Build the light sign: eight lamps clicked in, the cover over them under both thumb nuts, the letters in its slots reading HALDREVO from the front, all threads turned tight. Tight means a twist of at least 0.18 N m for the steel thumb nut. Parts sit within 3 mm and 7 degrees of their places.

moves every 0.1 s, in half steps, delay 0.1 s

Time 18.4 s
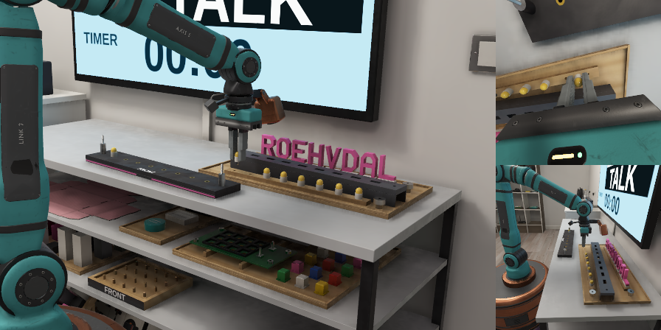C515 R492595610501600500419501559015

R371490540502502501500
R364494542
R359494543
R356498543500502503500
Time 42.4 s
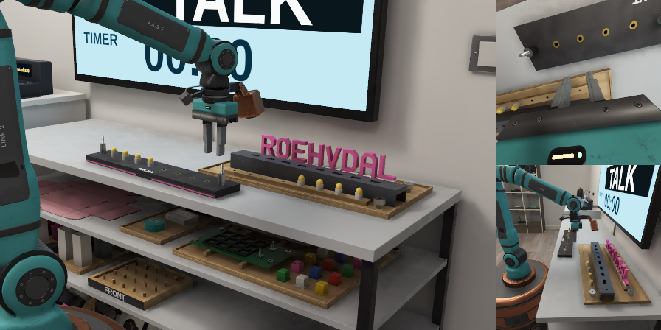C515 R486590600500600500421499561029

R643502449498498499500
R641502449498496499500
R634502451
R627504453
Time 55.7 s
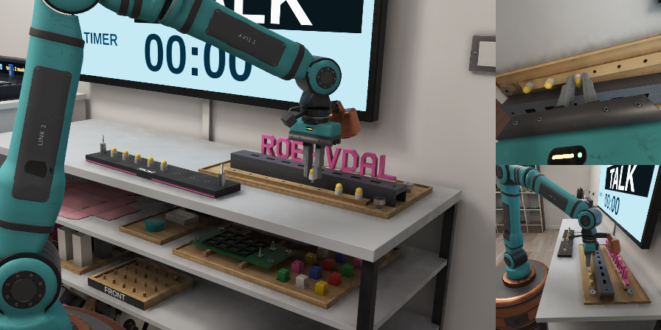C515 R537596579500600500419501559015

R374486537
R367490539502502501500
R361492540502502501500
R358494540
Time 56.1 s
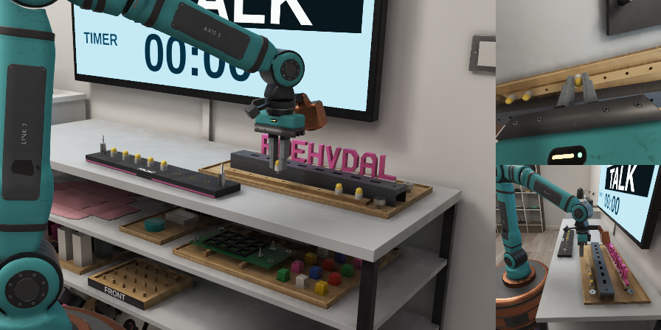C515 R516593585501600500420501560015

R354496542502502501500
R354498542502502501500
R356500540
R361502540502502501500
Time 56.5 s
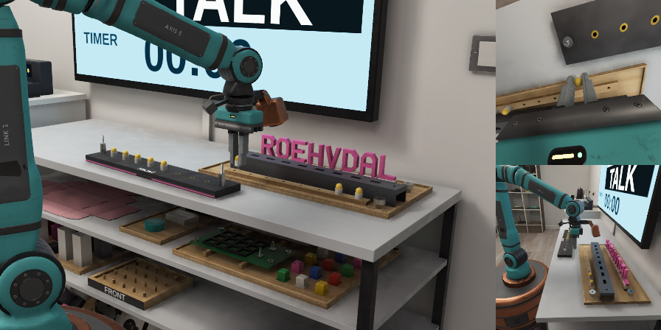C515 R492593592501600500420501561015

R367502536
R372504536502504501500
R383508532
R396512530
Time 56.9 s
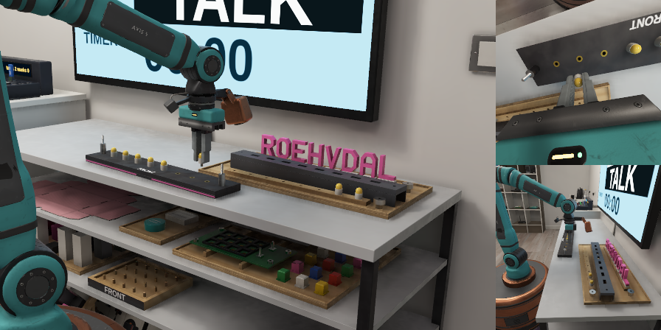C515 R470594598501600500421501562015

R425516520
R454518514
R478516507
R489510504
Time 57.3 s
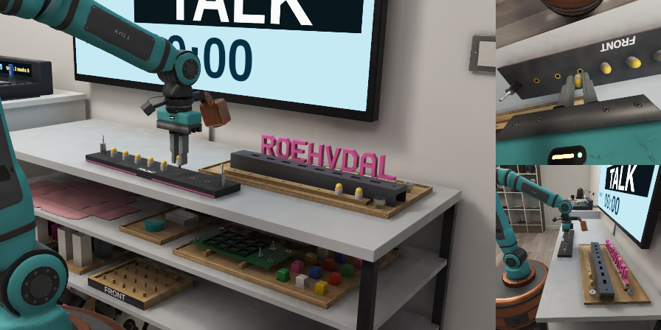C515 R458597601500600500422500562015

R494504500
hold
R498500499
hold
hold
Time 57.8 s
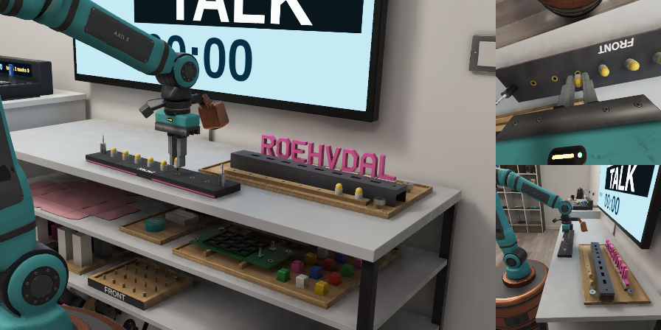C515 R457598601500600500422500562015

hold
R498504499
R498508496
R498512496
R498512496
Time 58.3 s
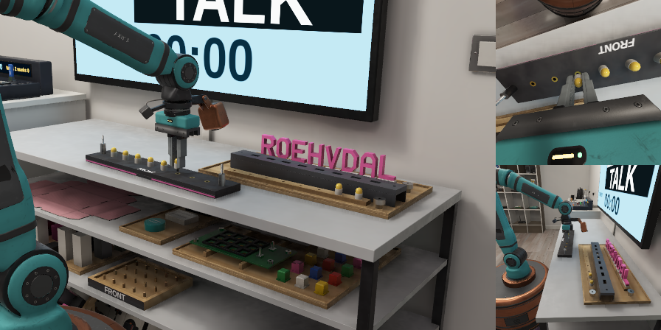C515 R457599601500600500422500562015

R498514499
R498518499
R498520499
R498522499
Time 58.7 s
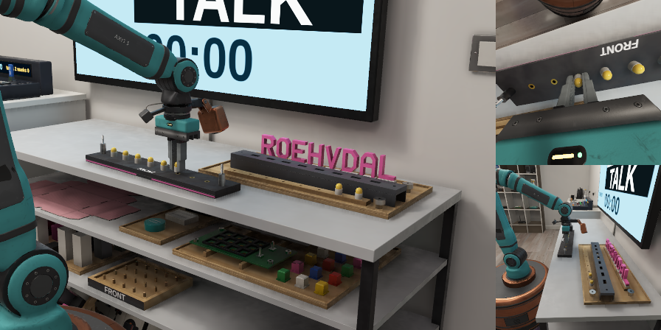C515 R457601601500600501422500562015

R498518499
hold
hold
R498504499
R498496499
R498494499
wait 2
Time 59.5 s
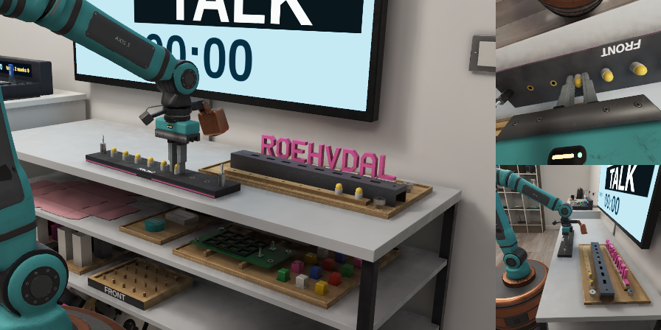C515 R457602601500600500422500562015

hold
R498492499500500500514
hold
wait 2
R498490499
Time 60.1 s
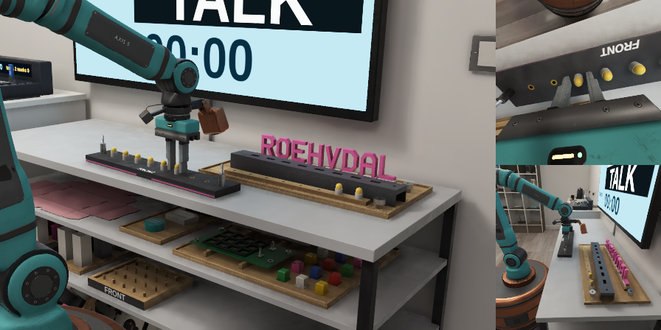C515 R457601601500600500422500562029

R498472499
R512456495
R537448487
R568454476
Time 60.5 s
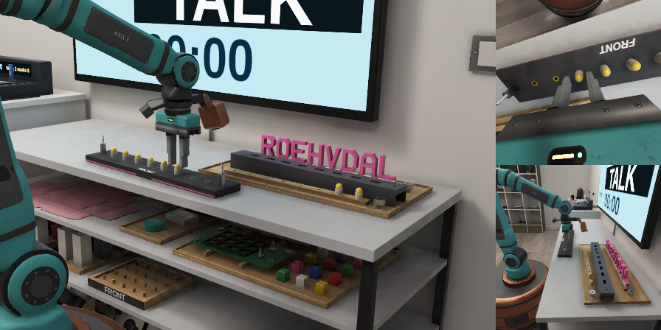C515 R459596600500600500422500562029

R593466468
R610476460498498499500
R623484457
R631490454498498499500
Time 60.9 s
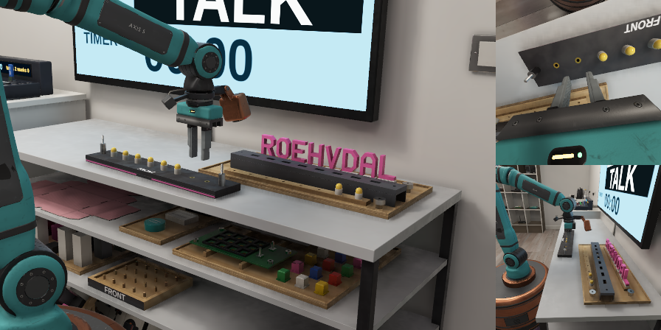C515 R476591595500600500421500562029

R636494451
R642494450498498499500
R646496448
R649498448498496499500
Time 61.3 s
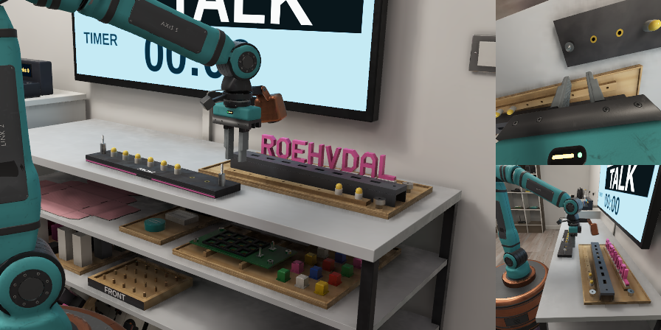C515 R497590588500600500421500561029

R648500447
R643502449
R639502450
R632502452498498499500
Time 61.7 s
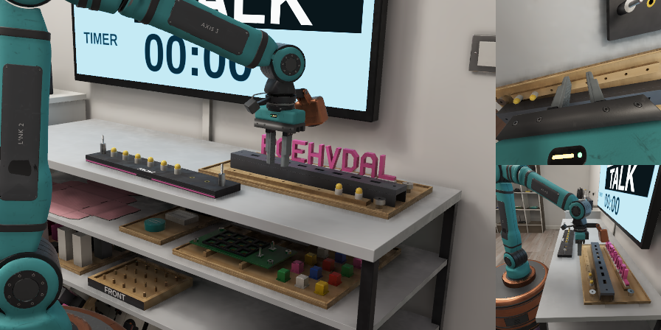C515 R521590580499600500420500560029

R627504456
R619506459
R608510463501498498500
R586514470
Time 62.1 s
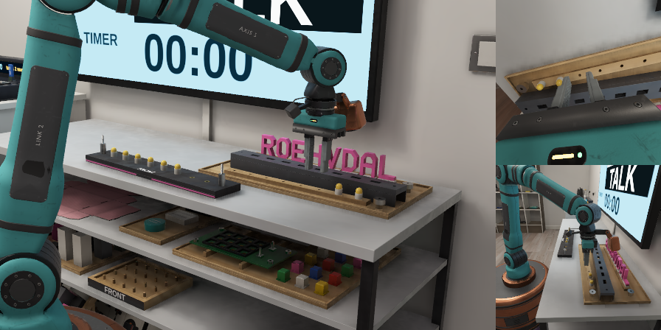C515 R542591573499600500420500560029

R557518480
R530518489
R512512495
R505506497
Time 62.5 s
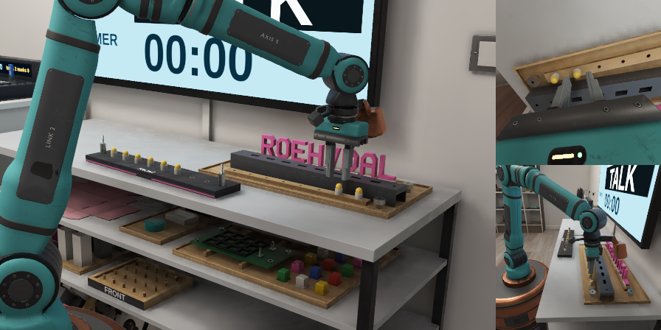C515 R552595570500600501419499559029

hold
hold
hold
R499514502
R499530502
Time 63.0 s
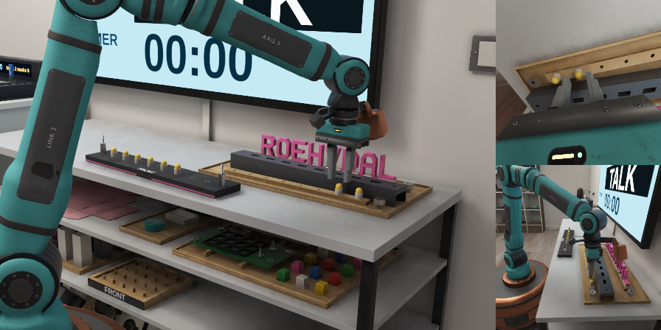C515 R553595570500600500419500559029

R499540502
R499536502
R497524500
hold
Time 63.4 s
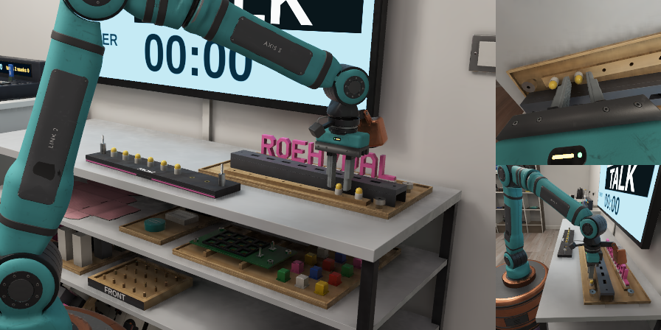C515 R553601570500600500419500559029

hold
R497498500500500500471
hold
hold
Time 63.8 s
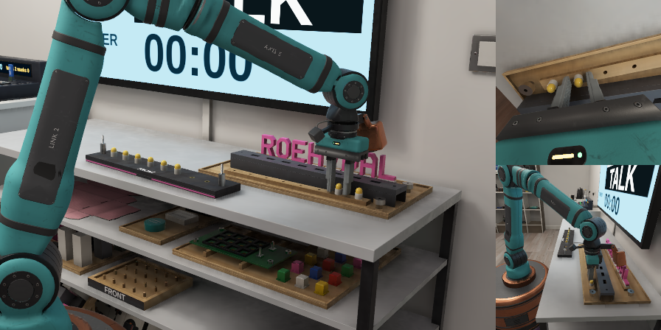C515 R553603570500600500419500559029

hold
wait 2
R500480500
R493462502
R467452508
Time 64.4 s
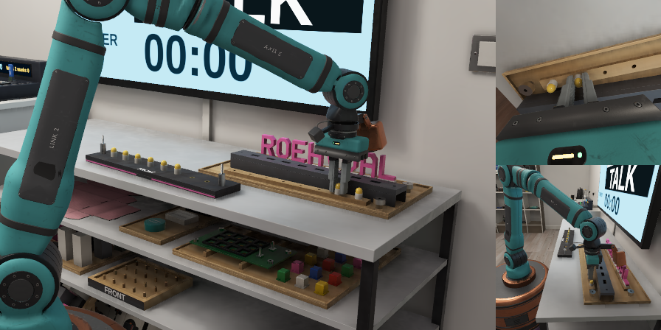C515 R553602570500600500419500559015

R435454518
R404464526
R385476533500502500500
R372486536
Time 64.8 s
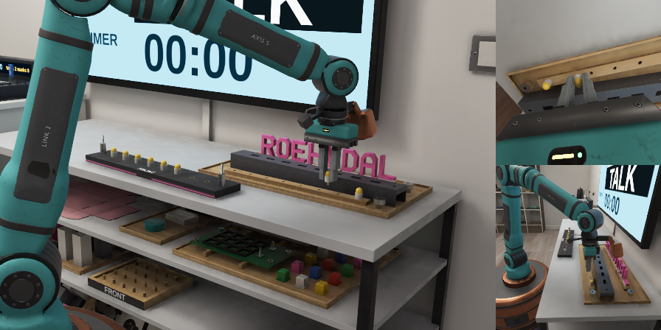C515 R545595572500600500419500559015

R365490538
R361492540500502500500
R356494540
R353496540500502500500
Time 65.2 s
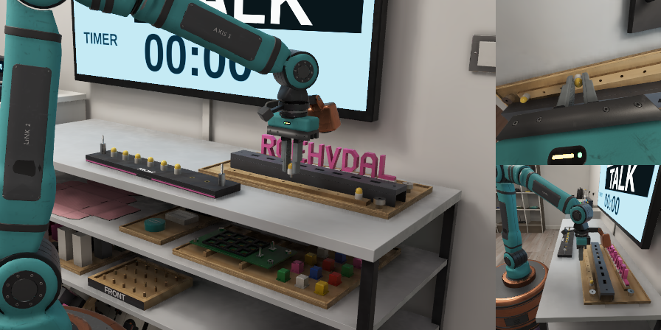C515 R523593578501600500420500560015

R353498540502502501500
R356500540502504501500
R361502540
R367502536
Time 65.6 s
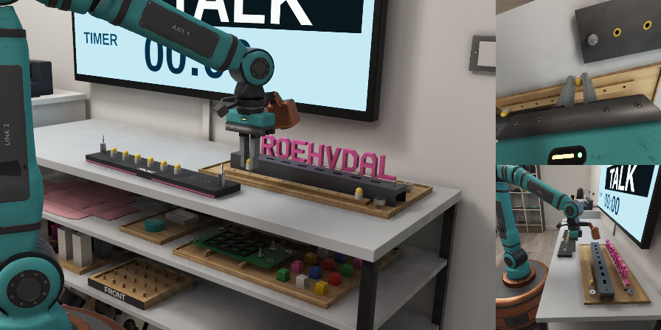C515 R499593585501600500421501561015

R374504534
R383506532500502503500
R396512530
R424516522
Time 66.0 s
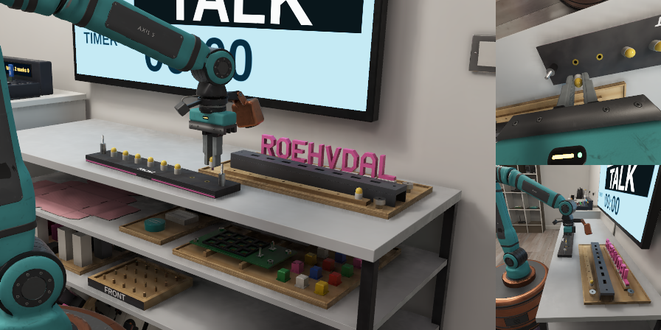C515 R475594591501600500421501562015

R453518512
R478516505
R490510502
R496504502
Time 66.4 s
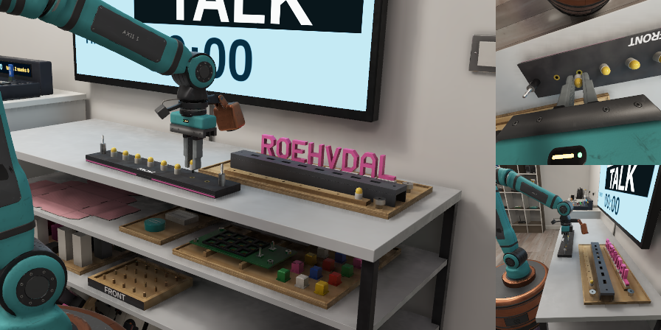C515 R467597593500600500422500562015

hold
hold
hold
R498498499
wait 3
R498504499
R500510497
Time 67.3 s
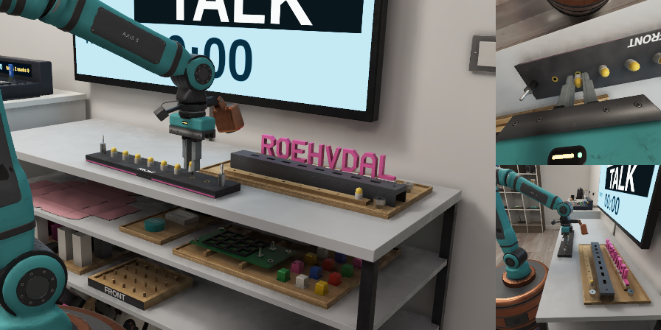C515 R467598593500600500422500562015

R500514497
R498514499
R498514499
R498518499
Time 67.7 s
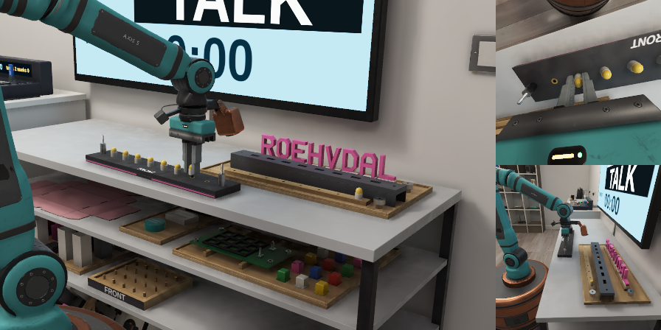C515 R467600593500600500422500562015

R498522499
R498526499
hold
hold
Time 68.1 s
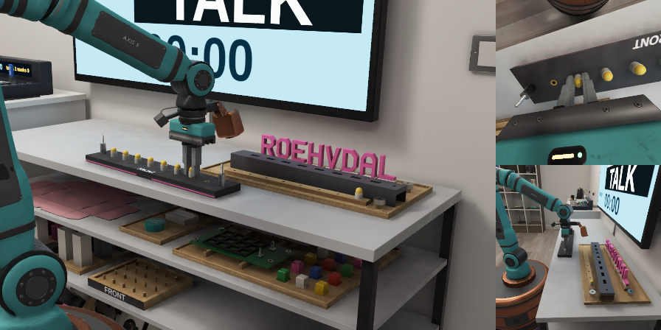C515 R467602593500600500422500562016

hold
R498504499
R498496499
R498494499
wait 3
R498494499500500500514
hold
hold
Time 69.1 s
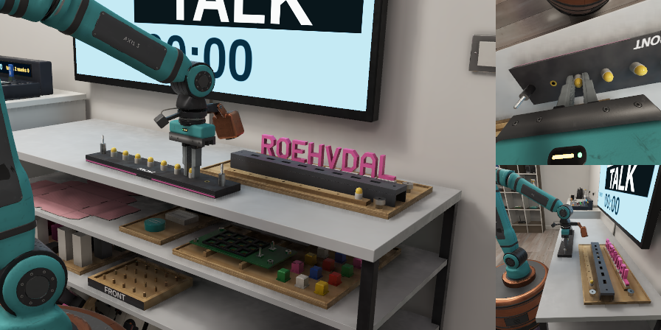C515 R467602593500600500422500562026

hold
R498488499
R498472499
R508452496
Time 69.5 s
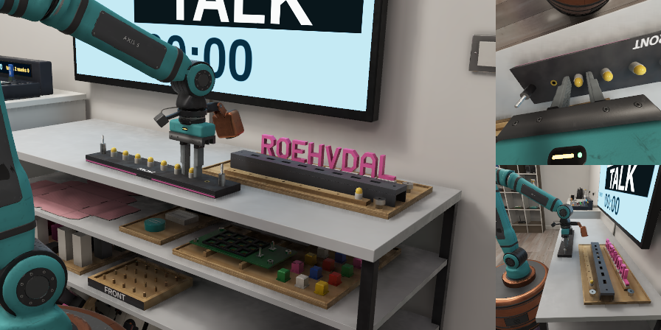C515 R467601593499600500422500562029

R526440491
R552438482
R577448474
R599462466
